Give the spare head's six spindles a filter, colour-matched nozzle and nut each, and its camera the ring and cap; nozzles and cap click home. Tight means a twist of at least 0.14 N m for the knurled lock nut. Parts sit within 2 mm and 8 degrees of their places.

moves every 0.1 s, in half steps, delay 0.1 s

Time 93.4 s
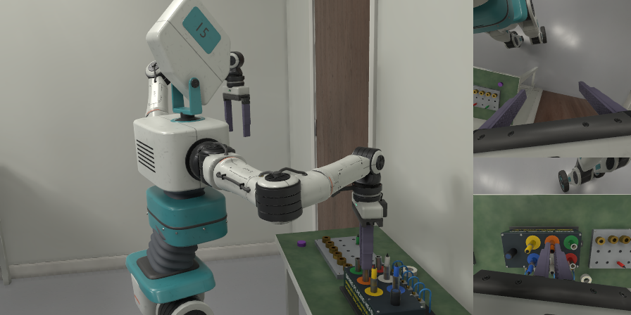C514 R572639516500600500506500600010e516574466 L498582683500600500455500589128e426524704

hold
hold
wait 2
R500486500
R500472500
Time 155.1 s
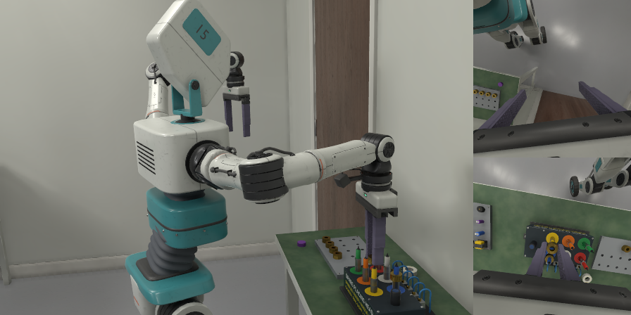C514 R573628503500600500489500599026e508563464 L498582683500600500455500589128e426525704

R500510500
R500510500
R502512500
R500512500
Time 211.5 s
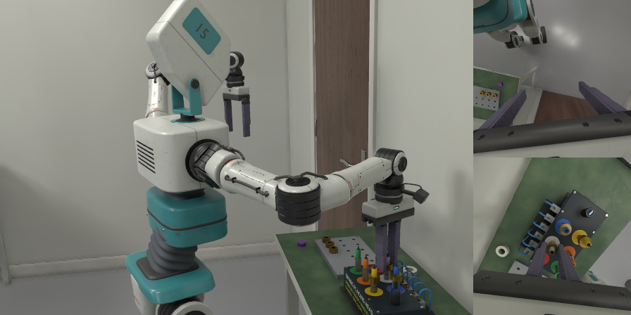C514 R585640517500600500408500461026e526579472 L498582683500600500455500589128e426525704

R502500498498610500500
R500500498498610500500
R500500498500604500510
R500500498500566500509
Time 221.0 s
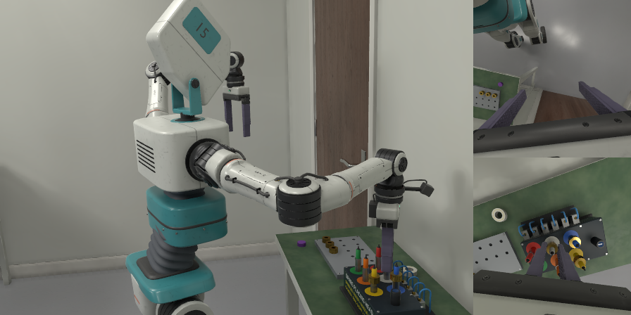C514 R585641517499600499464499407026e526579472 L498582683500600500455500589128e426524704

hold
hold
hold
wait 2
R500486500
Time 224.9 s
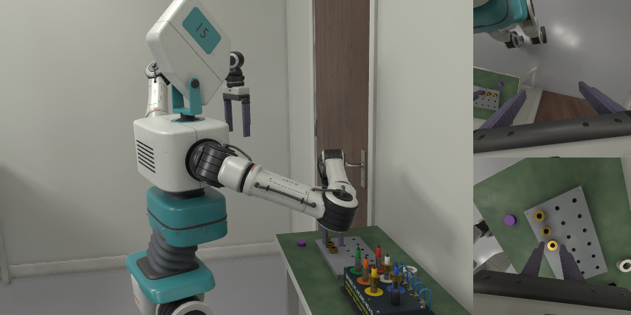C514 R566655588500600500589500455037e554600515 L498582683500600500455500589128e426524704

R500524500
R500518500
R500510500
R500504500
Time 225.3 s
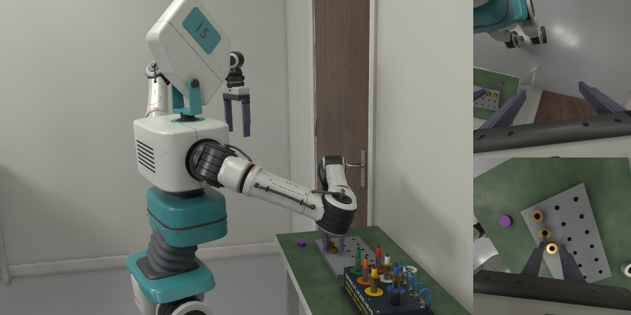C514 R567660588500600500589500455037e553602514 L498582683500600500455500589128e426524704

R500502500
R500500500500500500483
hold
hold
hold
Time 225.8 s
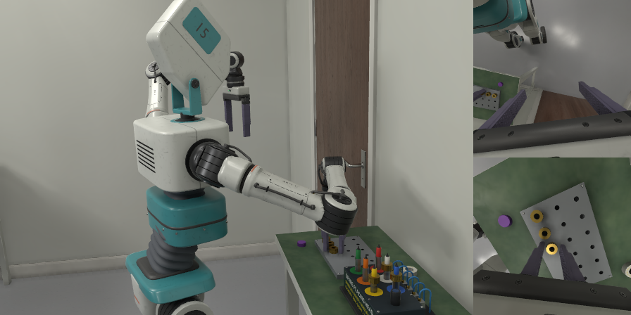C514 R567660588500600500589500455037e553602514 L498582683500600500455500589128e426524704

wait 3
R500500500500500500493
hold
hold
R500484500500500500504
R500468496500496500500
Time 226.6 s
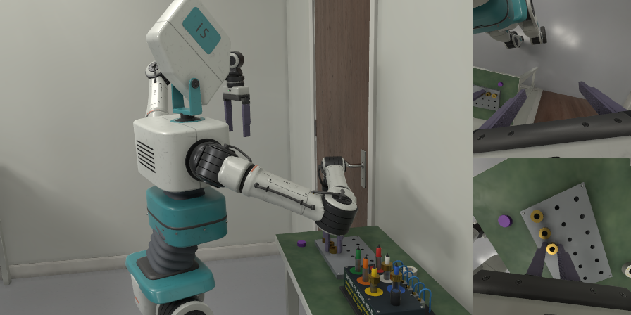C514 R567660588500600500589500455026e553602514 L498582683500600500455500589128e426524704

R502454476500482500500
R504446452502470500500
R506444426500464500500
R507448408500462500500
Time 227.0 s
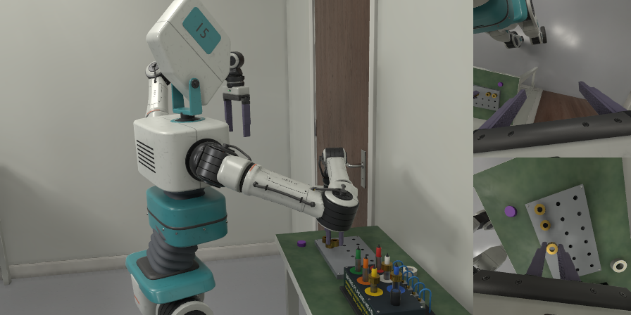C514 R567651582500600501594500466026e553597509 L498582683500600500455500589128e426524704

R507450400500460502500
R507450398498460502500
R507450400498462500500
R509450400498462500500
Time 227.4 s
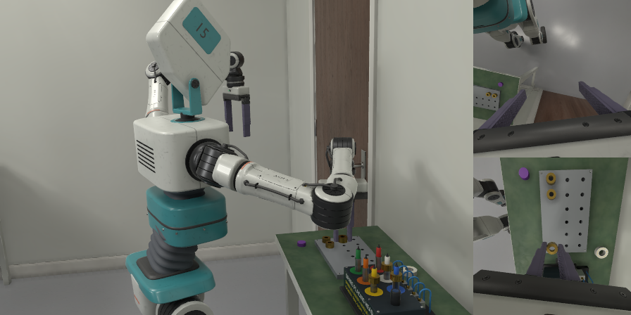C514 R569640561500600501600500495026e545588491 L498582683500600500455500589128e426524704

R509452398498462500500
R507454398500462500500
R507466396500460500500
R509482396498460502500
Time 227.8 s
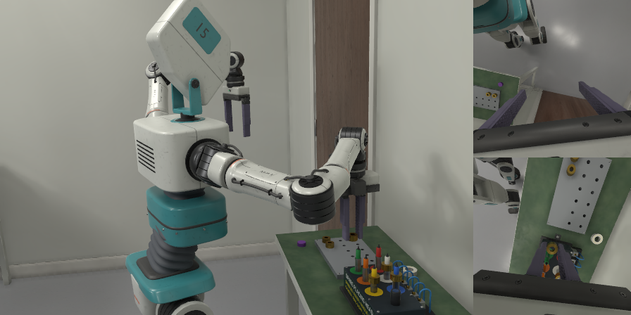C514 R570629539501600501597499524026e532579476 L498582683500600500455500589128e426524704

R509492408498460500500
R506500424498462500500
R504506450498462500500
R502510474500464500500
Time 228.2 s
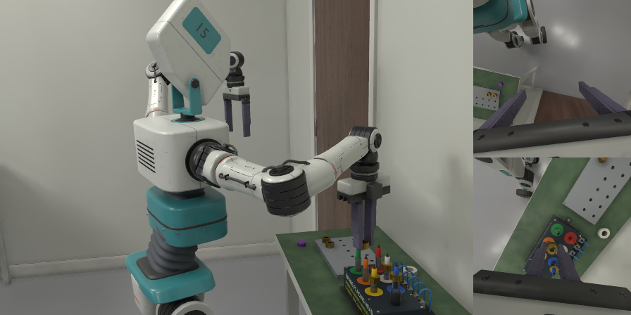C514 R571627519500600501586500551026e518571467 L498582683500600500455500589128e426524704

R500508490500476500500
hold
hold
hold
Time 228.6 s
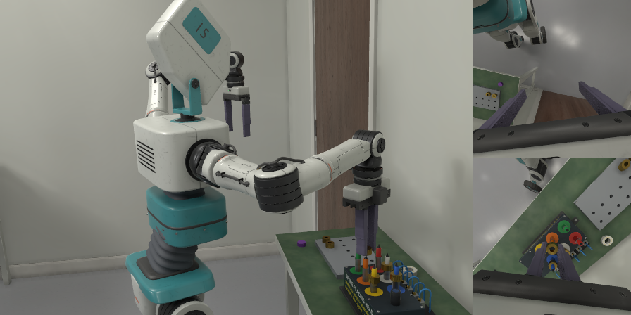C514 R572628516500600501576500565026e515569466 L498582683500600500455500589128e426524704

hold
R502500502
hold
hold
hold
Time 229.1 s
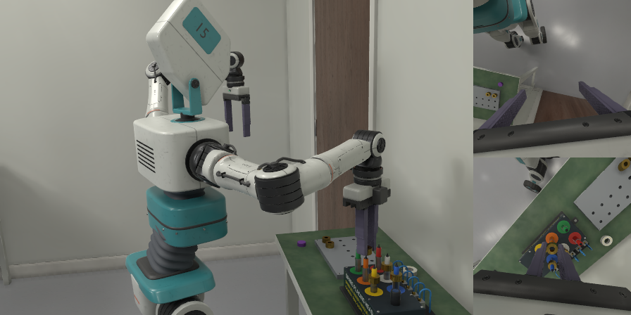C514 R572628516500600500576500565026e516570466 L498582683500600500455500589128e426524704

R500502500
R498506500
R498510500
R500510500
R500510500
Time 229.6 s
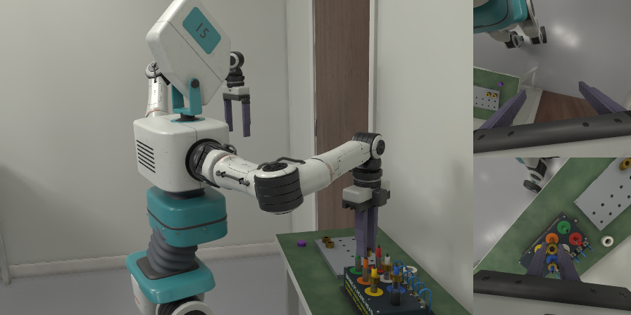C514 R572630516500600500576500565026e516569466 L498582683500600500455500589128e426524704

R500512500
R500512500
R500512500
R500510500
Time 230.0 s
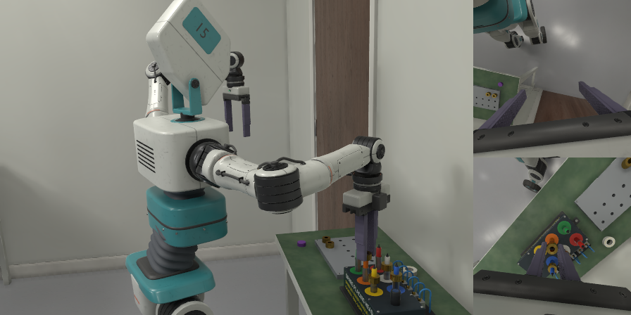C514 R572632516500600500576500565026e515569466 L498582683500600500455500589128e426524704

R500510500
R500512500
R500512500
R500510500
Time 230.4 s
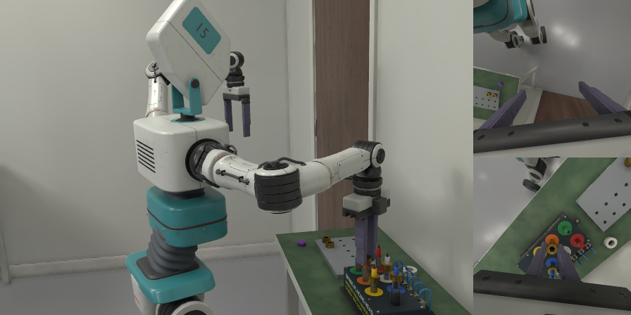C514 R572635516500600500576500565026e515569466 L498582683500600500455500589128e426524704

R500510500
R500512500
R500512500
R500510500
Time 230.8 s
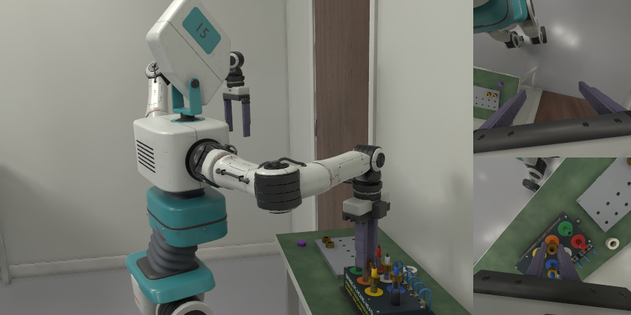C514 R572637516500600500576500565026e515569466 L498582683500600500455500589128e426524704

R500510500
R500510500
R500506500
hold
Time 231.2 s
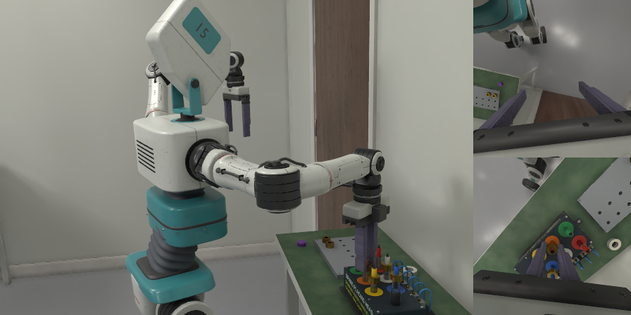C514 R572639516500600500576500565026e515569466 L498582683500600500455500589128e426524704

hold
R500504500500544500500
R502504500500588500500
R502504500500606500500
R502504500500608500500
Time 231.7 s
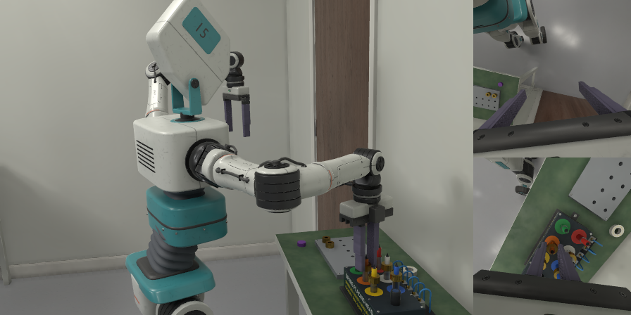C514 R572639516500600500592500538026e515569466 L498582683500600500455500589128e426524704

R502504500500608500500
R502504500500608500500
R502504500500608500500e502510498
R502504500500608500500
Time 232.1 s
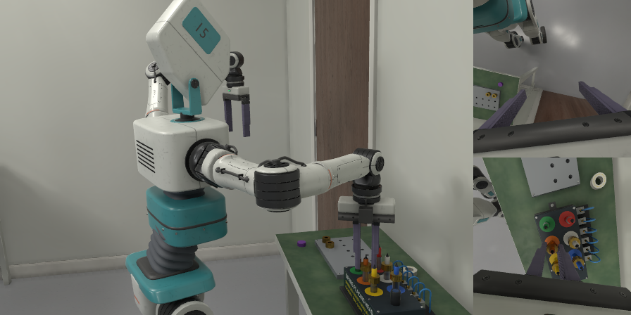C514 R572639516500600500592500461026e515569466 L498582683500600500455500589128e426524704

R502504500500608500500
R502504500500608500500
R502504500500608500500
R502504500500608500500
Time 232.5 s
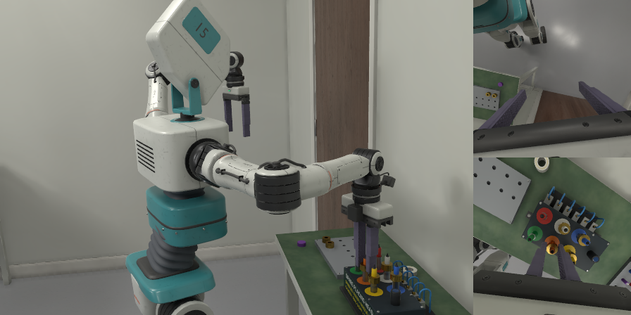C514 R572639516500600500536500407026e515570466 L498582683500600500455500589128e426524704

R502504500502606500500
R502504500502606500500
R502504500500608500500
R502504500500608500500
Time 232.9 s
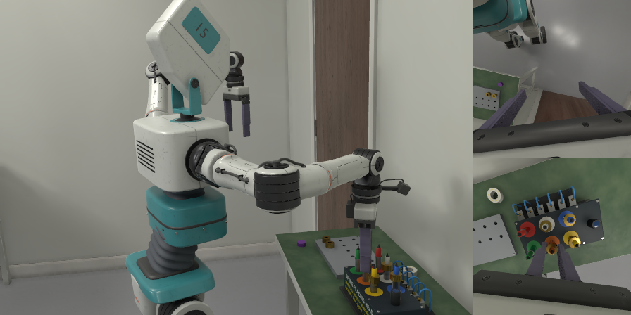C514 R572639516500600500459500409026e515569466 L498582683500600500455500589128e426524704

R502504500500608500500
R502504500500608500500
R502504500502608500500
R502504500502608500500
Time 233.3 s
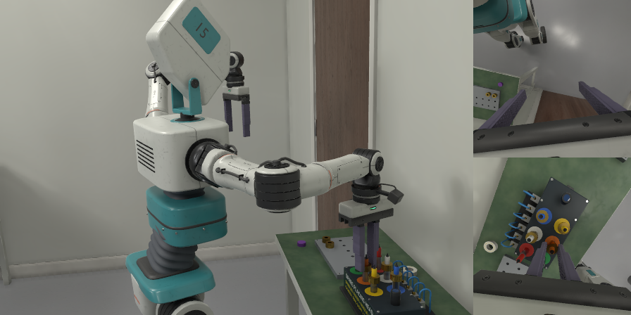C514 R572639516500600500406500466026e515569466 L498582683500600500455500589128e426524704

R502504500500608500500
R502504500500600502510
R502504500500564502509
R502504500500524500500
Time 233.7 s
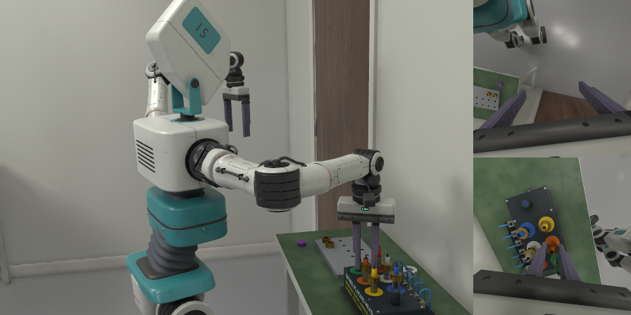C514 R572640516500600500409500542026e515569466 L498582683500600500455500589128e426524704

hold
R498500500500494500500
R498500500500454500500
R500500500500412500500
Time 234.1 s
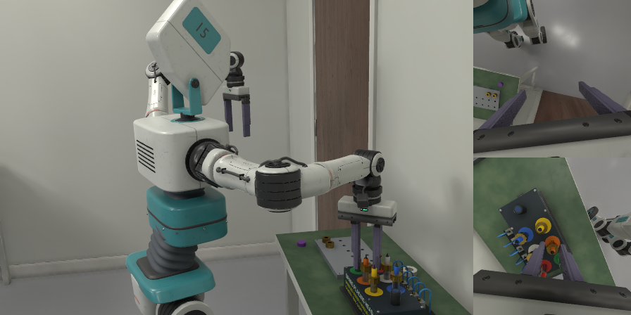C514 R572640516500600500413500550035e515569466 L498582683500600500455500589128e426524704

R500500500500394500500e502506500
R500500500500390500500
R500500500500390500500
R500500500500390500500
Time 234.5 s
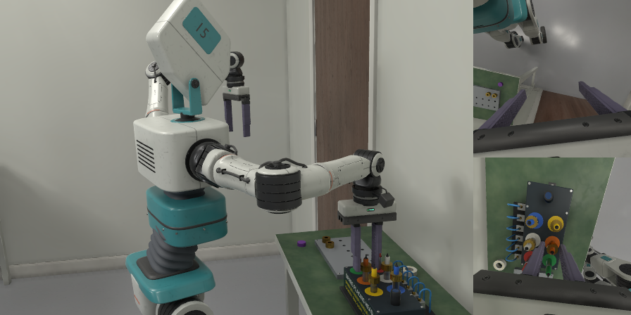C514 R572640516500600500402500479035e515569466 L498582683500600500455500589128e426524704

R500500502500390498500
R500500500500390498500
R500500500500390500500
R500500500500390500500
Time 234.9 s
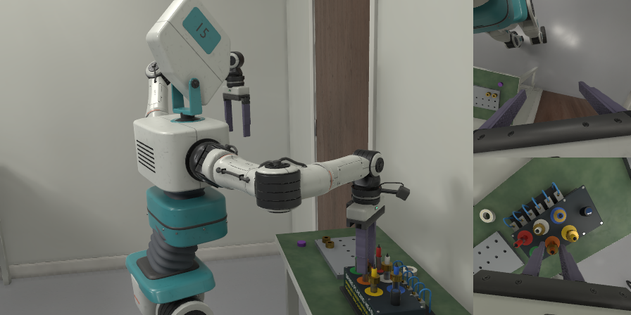C514 R572640516500600500449500414035e515569466 L498582683500600500455500589128e426524704

R500500500500390500500
R500500500500390500500
R500500500500390500500
R500500500500390500500e500506498
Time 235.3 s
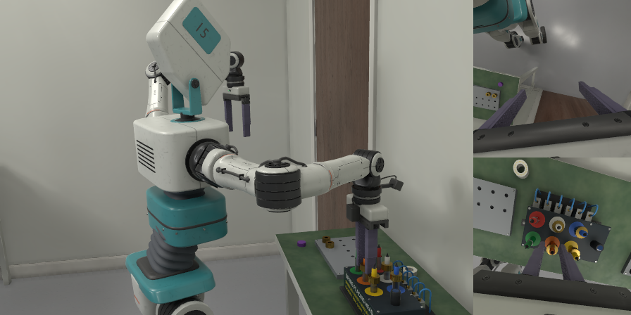C514 R572640516500600500529500404035e515569466 L498582683500600500455500589128e426524704

R500500500500390500500
R502500500500388500500
R500500500500390500500
R500500500500390500500
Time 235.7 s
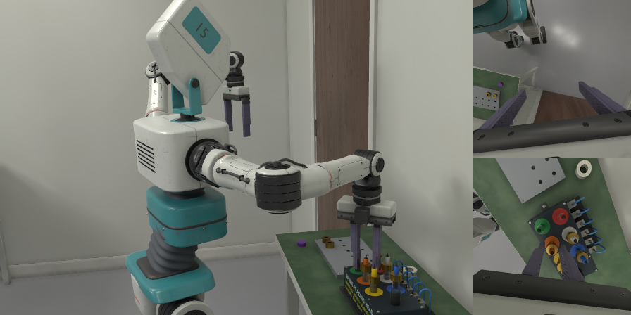C514 R572640516500600500590500457035e515569466 L498582683500600500455500589128e426524704

R500500500500390500500
R500500500500390500500
R500500500500390500500
R500500500500390500500
